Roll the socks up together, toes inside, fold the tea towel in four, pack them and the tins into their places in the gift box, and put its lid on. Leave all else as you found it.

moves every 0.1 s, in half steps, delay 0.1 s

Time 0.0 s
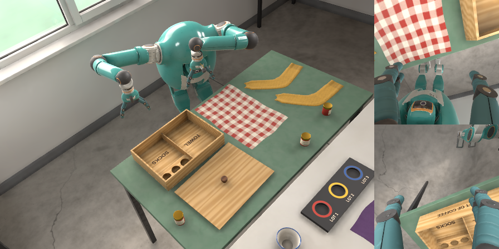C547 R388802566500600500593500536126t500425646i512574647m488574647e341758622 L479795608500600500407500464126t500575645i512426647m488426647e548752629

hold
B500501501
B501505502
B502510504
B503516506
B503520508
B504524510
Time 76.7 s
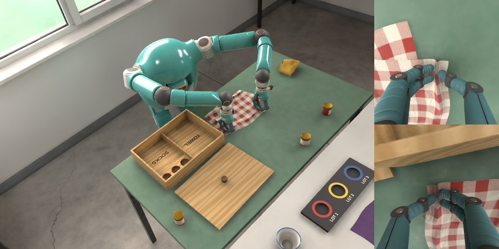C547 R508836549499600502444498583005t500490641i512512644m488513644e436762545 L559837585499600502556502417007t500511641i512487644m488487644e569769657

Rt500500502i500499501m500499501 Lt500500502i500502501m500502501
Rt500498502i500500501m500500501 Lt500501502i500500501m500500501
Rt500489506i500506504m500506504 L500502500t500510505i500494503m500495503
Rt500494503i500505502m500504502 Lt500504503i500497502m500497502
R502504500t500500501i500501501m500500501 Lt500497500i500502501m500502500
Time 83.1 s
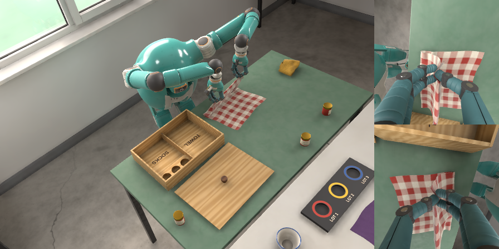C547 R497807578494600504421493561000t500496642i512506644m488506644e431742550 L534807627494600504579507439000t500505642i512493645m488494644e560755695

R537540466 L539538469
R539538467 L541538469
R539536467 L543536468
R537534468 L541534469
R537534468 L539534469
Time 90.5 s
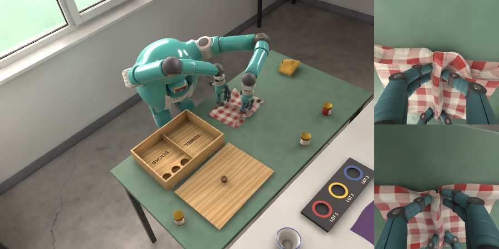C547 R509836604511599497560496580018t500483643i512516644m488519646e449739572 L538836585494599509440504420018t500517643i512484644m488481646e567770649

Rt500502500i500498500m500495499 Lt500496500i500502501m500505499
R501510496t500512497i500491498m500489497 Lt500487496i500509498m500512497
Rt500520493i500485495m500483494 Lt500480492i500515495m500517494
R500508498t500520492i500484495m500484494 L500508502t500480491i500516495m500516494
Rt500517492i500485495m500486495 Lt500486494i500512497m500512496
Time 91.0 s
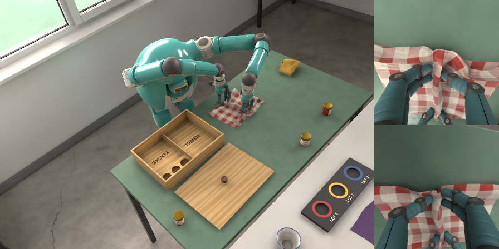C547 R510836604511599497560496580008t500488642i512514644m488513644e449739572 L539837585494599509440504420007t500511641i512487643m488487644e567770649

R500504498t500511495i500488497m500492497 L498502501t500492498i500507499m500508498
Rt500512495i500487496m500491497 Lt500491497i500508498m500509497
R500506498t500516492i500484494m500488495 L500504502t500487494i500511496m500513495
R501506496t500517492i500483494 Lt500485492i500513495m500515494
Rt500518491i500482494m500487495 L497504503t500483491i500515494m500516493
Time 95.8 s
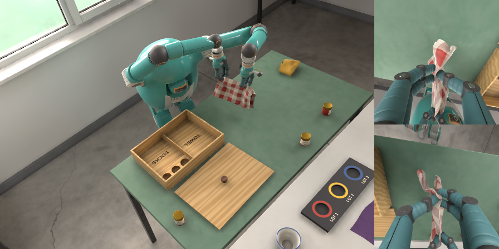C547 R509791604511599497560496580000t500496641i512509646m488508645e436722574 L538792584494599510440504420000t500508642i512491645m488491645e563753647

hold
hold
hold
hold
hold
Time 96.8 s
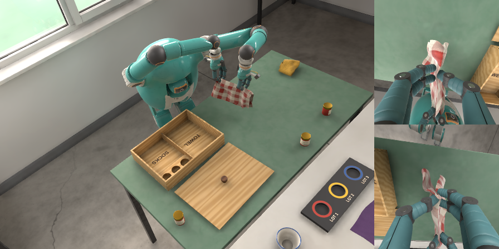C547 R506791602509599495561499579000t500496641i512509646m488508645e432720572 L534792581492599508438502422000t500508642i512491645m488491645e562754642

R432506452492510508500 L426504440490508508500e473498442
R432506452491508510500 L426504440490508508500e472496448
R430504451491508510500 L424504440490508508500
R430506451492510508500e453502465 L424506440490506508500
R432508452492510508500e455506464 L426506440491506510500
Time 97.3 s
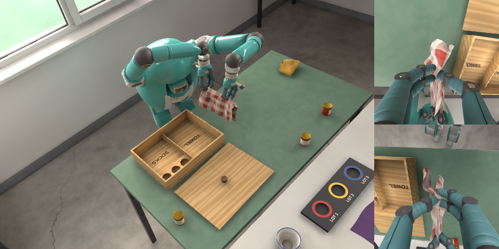C547 R485792586500599486567510573000t500496641i512509646m488508645e419716565 L511793563485599500432490428000t500508642i512491645m488491645e554753626

R434510450491508510500 L428508441491508510500t500480489
R438516453492508508500 L434514444492506508500
R441522454494506507500 L437522447493504504500
R445530455 L444528451495502503500
R449536458 L450534454
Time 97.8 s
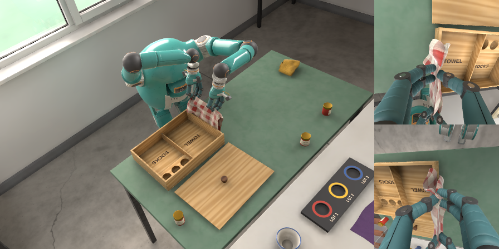C547 R468795573493598479572520567000t500496641i512509646m488508645e406717557 L493795548478597495429481433000t500508642i512491645m488491645e544756612

R451540459 L453540457m500518492
R453542459 L455542458
R454544462 L456544460
R454546462 L456544460i500518492
R456546462 L458542461
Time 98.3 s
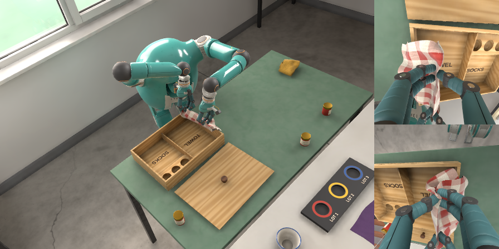C547 R455805561492597479572520567000t500496641i512509646m488508645e394722549 L480806536478597494429480433000t500508642i512491645m488491645e533761601

R458544463 L460540463m500518491
R463544468e468518486 L465540466t500479488
R466544473498500500500 L468540471
R471542476 L473540475
R475542477 L475540477
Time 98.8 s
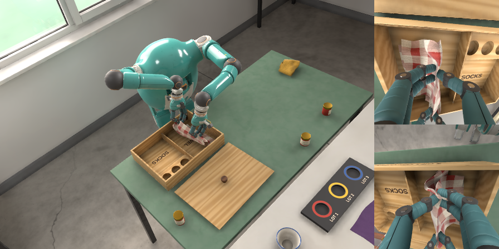C547 R446815552492597479572520567000t500496641i512509646m488508645e385728543 L470816527478597494428479433000t500508643i512491645m488491645e521767593

R474542479 L477538478
R474542479 L476538480
R476540480 L476538480
R478538482 L480536481t500481489i500516492m500517492
R486524490t500512494i500485493m500486494 L488522489t500484492i500514494m500514494
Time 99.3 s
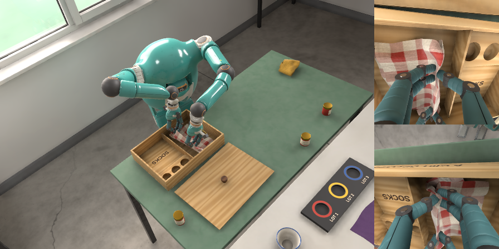C547 R438827546492597478572521567000t500496641i512509646m488508645e380735540 L462828520478597494428479433000t500508643i512491645m488491645e512773589

R496508499t500499500i500496498m500497498 Lt500485492i500513494m500513494
R501500502t500490504i500503501m500504501 L504498501t500490495i500509496m500509496
R503498503t500487504i500506501m500507501 Lt500501500i500499499m500500499
Rt500486504i500508501m500509501 L501498502t500508502i500493501m500493501
R502498500i500506500m500506501 L501498502t500510503i500492502m500492502
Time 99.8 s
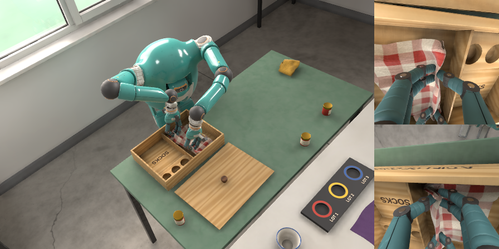C547 R437830545492597478572521567006t500489644i512511646m488511646e379737539 L462831519478597493429479433000t500508643i512491645m488491645e510774588

R503500503t500494500i500508500m500505500 Lt500512503i500490502m500490502
R503500503t500498500 L501500502t500507501i500494501m500494501
Ri500503500 L501500502
Ri500499500
Ri500499500
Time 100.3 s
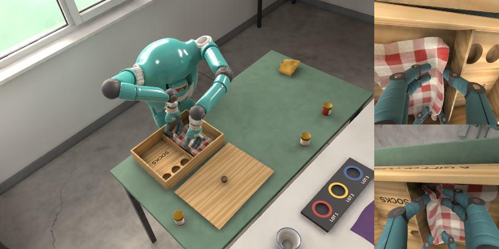C547 R438830545492597478572521567023t500479646i512520647m488518646e380736539 L462830519478597493428479433022t500520646i512481647m488481647e511774588

Ri500499500
R500498500t500498499i500502500m500502500 L500498500t500502500i500498500m500498500
R497490497 L497490497
R491480494t500497500i500504500m500504500 L491480494t500503500i500496500m500496500
R490474491 L490474491
R490468491t500498500m500503500e478486513 L492468492t500502500
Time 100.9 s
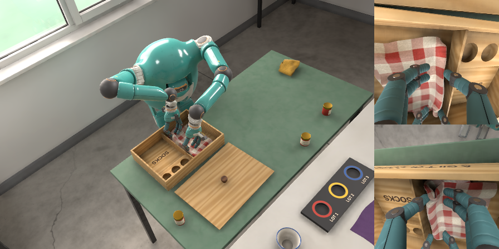C547 R436827544492597478572520567027t500477645i512522647m488521646e377736539 L461828518478597493429479433028t500523645i512478647m488478647e510773588

R492450492e471486515 L489450493
R492434492t500498500i500501500e462498511 L491432496t500501500i500499500m500499500
R492434483500494502500t500499500m500501500 L501430502500502500500t500501500
R497448470499484506500t500496500i500504500m500504500 L516442517500504498500t500504500i500496500m500496500
R505470454499464512500t500496500i500504500m500504500 L541462541501506496500t500505500i500496500m500496500
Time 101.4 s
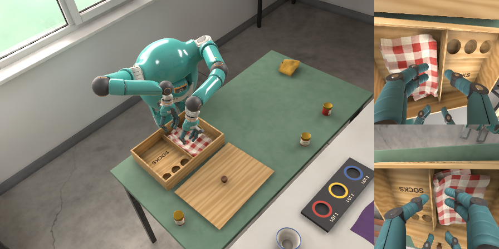C547 R434812540492597478569521569032t500475645i512524647m488524647e369734542 L460812518478597494428479434031t500525645i512476647m488476647e505765588

R509488440498448516500t500496500i500504500m500504500 L563480561501508496500t500503500
R510498435496442517500t500494500i500506500m500506500 L573490572501508496500t500506500i500494500m500494500
R509502430496438517500t500496500i500504500m500504500 L574490576501508494500t500503500i500496500m500496500e597484549
R509502430496438517500t500492500i500508500m500508500e510508492 L574492576501510494500t500508500i500492500m500492500
R509502430496438517500t500496500i500504500m500504500e510506494 L572492576501510494500t500503500i500497500m500497500
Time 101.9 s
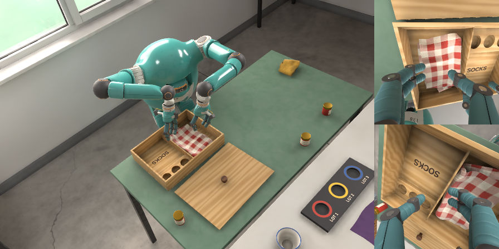C547 R437810523491595471523530592045t500468645i512531647m488531647e369737541 L477807536482598495422483439045t500531645i512470647m488470647e528760597

R511500431496438517500t500492500i500508500m500508500 L574490576501508494500t500509500i500491500m500491500
R509504430496438517500t500495500 L574494576501508494500t500503500i500497500m500497500
R509502430496438517500 L574490574501510494500t500510500i500490500m500490500
R509502430496440517500i500502500 L574490576503510495500t500503500i500497500m500497500
R509502430496440517500e508508494 L572490576503510495500t500510500i500490500m500490500
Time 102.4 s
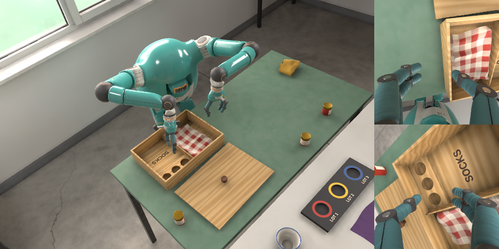C547 R439810506494593464470532590061t500461645i512538647m488538647e371740539 L495805555486599496417487446059t500539646i512462647m488462647e548759615

R509502430496438517500 L572492574501510494500t500503500i500497499m500496499
R509500430496438517500 L572492574501508494500t500511500i500489499m500489499
R510502428496438517500 L574492576501508494500t500504500i500496500m500496500e540494588
R510502428496438517500 L574490574501510494500t500511500i500489500m500489500e533490591
R509502430496438517500 L574490576501510494500t500503500i500497500m500497500
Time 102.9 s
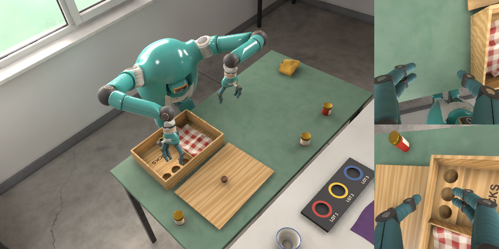C547 R442811484501591459418524552062t500460645i512539647m488539647e373743536 L517802578492600498412492454082t500550646i512451647m488451647e561758638

R509500430496438517500 L574492576501508494500t500510500i500490500m500490500
R507502430496438517500 L572492574501508494500t500502500i500498500m500498500
R509502430496438516500 L572490574501510494500t500510500i500490500m500490500
R509502430496440516500 L572492576501510494500t500502500i500498500m500498500
R510502428496440517500 L574492576501508494500t500510500i500490500m500490500
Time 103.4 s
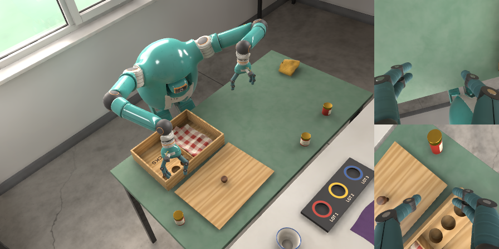C547 R445811465511591460401510497062t500460645i512539647m488539647e378750533 L537800599497600499408497462102t500560646i512441647m488441647e566757665

R508502434496442517500 L569492571501508494500t500511499i500490499m500490499
R504502460496462509500 L543494544t500509500i500490500
R501500486497486503500
Lt500501500i500498500m500498500
hold
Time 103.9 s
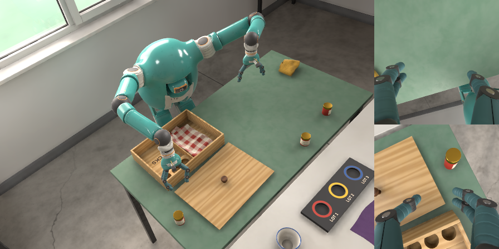C547 R447812454515591462407500464062t500460645i512539647m488539647e387756530 L548798612500600500406499466124t500571646i512430647m488431646e564756683

hold
hold
R498500500 L500500500 B500501501
B501503502
B502507505
B502511507
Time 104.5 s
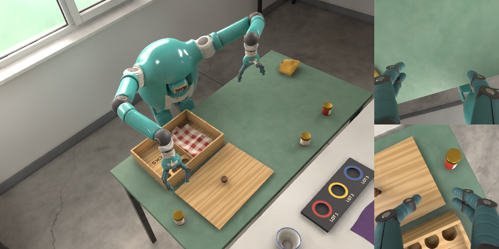C547 R448811454515591462407500464062t500460645i512539647m488539647e388756530 L548798612500600500406500465124t500571646i512430647m488430647e565756683

B503515510
B503518512
B504521515
B505524517
B505527518
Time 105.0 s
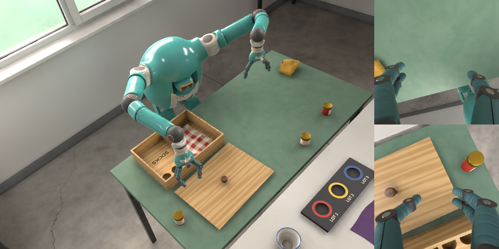C547 R464812458516591463408500460062t500460645i512539647m488539647e401756531 L558798620500600500408500462124t500571646i512430647m488430647e572756692

B505529520
B506531522
B506533523
B507535524
B507537525
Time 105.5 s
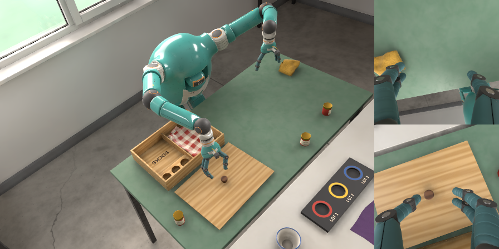C547 R495812467519591464412500453062t500460645i512539647m488539647e427756536 L577798636500600500411500454124t500571646i512430647m488430647e584756709

B507538526
B507538527
B507538527
B507538527
B507538526
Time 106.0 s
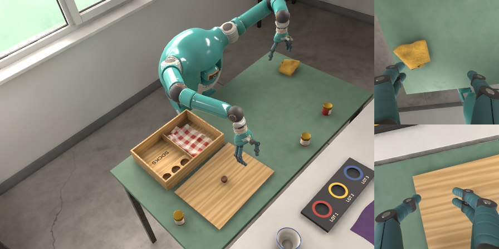C547 R534812482523591466417500444062t500460645i512539647m488539647e458756544 L598798659500600500416500446124t500571646i512430647m488430647e598756732

B507537525
B506536525
B506534524
B506532523
B506531521
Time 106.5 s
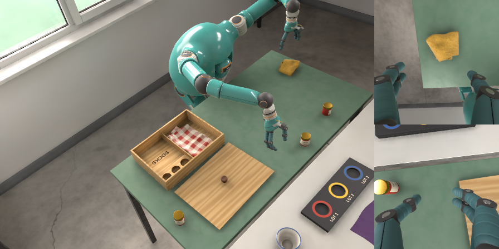C547 R569812501526591469423500436062t500460645i512539647m488539647e488756554 L616798683500600500422500438124t500571646i512430647m488430647e608756755

B506528519
B505525518
B504522516
B504520513
B503516511
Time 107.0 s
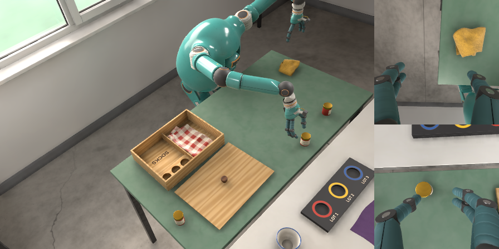C547 R595812517528591470428500431062t500460645i512539647m488539647e510756564 L628798702500600500426499432124t500571646i512430647m488430647e615756773

B502513509
B502509507
B501505504
hold
hold
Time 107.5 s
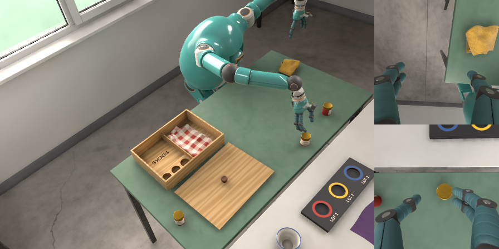C547 R605811524529591471430500429062t500460645i512539647m488539647e519756569 L632798710500600500429499430124t500571646i512430647m488430647e617756781

hold
hold
hold
R492522482500504500500
R484544465500506500500
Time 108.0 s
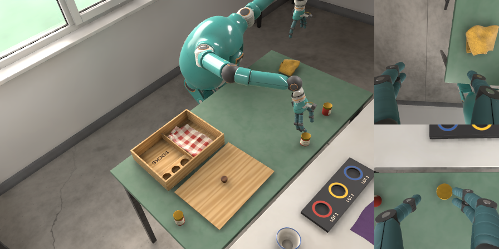C547 R605812524529591471430500429062t500460645i512539647m488539647e518756569 L632798710500600500429500430124t500571646i512430647m488430647e617756781

R491554471
R502548484
R505542495
R502534499
R500520500
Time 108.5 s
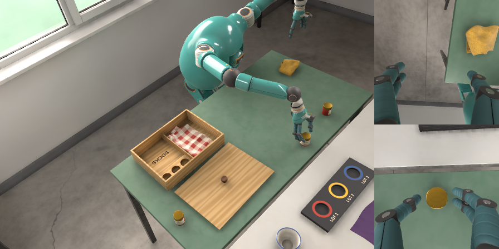C547 R603823518528591471428500431062t500460645i512539647m488539647e520763568 L632798710500600500429500430124t500571646i512430647m488430647e617756781

hold
hold
Rt500504500i500496500m500496500
Rt500512500i500488500m500488500
R500500500t500512500i500488500m500488500
Rt500512500i500488500m500488500
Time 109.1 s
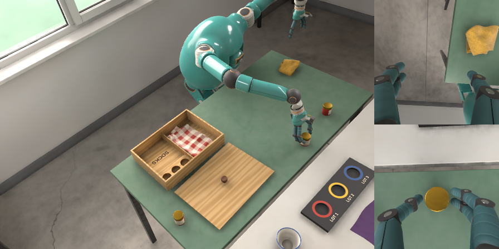C547 R603826518528591471428500430049t500467646i512533647m488533647e520764568 L632798710500600500429500430124t500571646i512430647m488430647e617756781

Rt500503499i500497499m500497499
Rt500508498i500494499m500494499
Rt500514495i500491497m500490497
Rt500517495i500488497m500488497
Ri500487496m500486496
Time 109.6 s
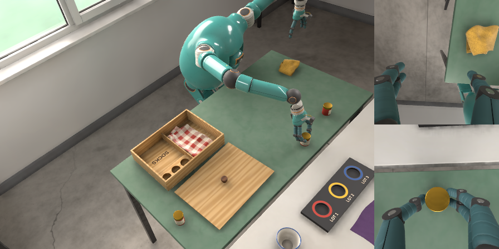C547 R603826518528591471428500430037t500473645i512527646m488528646e520764568 L632798710500600500429500430124t500571646i512430647m488430647e617756781

Ri500487497
hold
hold
R500478500
R500454500
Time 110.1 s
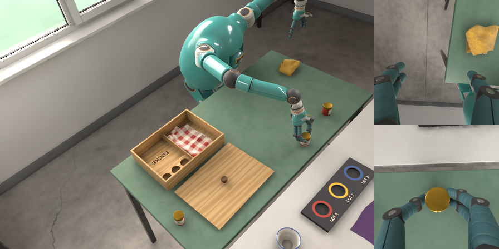C547 R603826518528591471428500430036t500474645i512526646m488527646e520764568 L632798710500600500429500430124t500571646i512430647m488430647e617756781

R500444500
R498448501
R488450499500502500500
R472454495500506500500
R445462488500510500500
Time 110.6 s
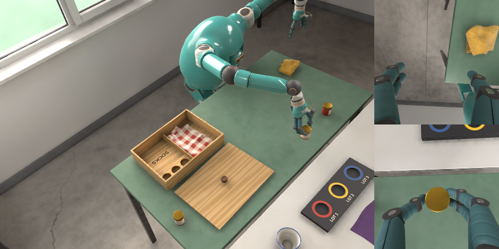C547 R602812518528591470427500431036t500474645i512526646m488527646e519758568 L632798710500600500429500430124t500571646i512430647m488430647e617756781

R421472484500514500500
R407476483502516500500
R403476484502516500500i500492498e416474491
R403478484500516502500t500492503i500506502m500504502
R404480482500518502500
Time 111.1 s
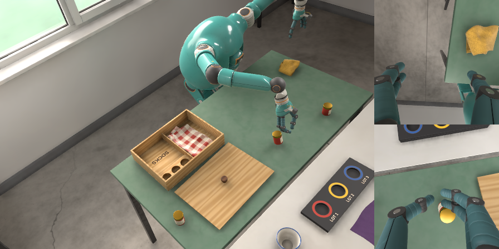C547 R579804514524591467419500442011t500487641i512515644m488515643e499751565 L632798710500600500429500430124t500571646i512430647m488430647e617756781

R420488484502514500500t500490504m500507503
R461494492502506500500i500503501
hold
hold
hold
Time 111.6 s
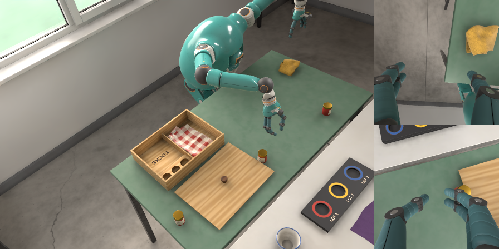C547 R566802511521592466414500449030t500476645i512523646m488523646e486750564 L632798710500600500429500430124t500571646i512430647m488430647e617756781

hold
R480510491500504500500t500496500i500504500m500504500
R461518482500508500500t500495500m500505500
R452522478500510500500t500492500i500508500m500508500
R454522478500508500500t500496500i500504500m500504500
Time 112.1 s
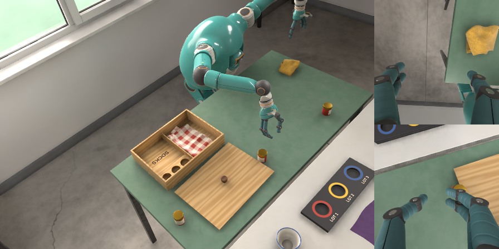C547 R560804508519592465412500452036t500473645i512526647m488526646e484751564 L632798710500600500429500430124t500571646i512430647m488430647e617756781

R456522479500508500500t500492500i500508500m500508500
R454522478500510500500t500496500i500504500m500504500
R454522478498510500500t500491500i500509500m500509500
R458520479498508500500t500494500
R472514487
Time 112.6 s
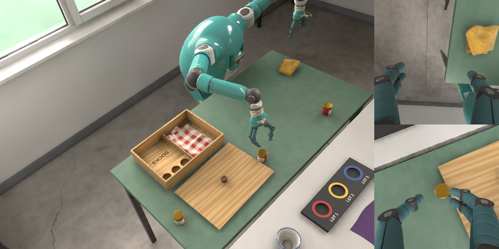C547 R548810502516591462408500460055t500463645i512535647m488535646e476754564 L632798710500600500429500430124t500571646i512430647m488430647e617756781

R491506496500502500500
hold
hold
hold
R504522493
R508544485
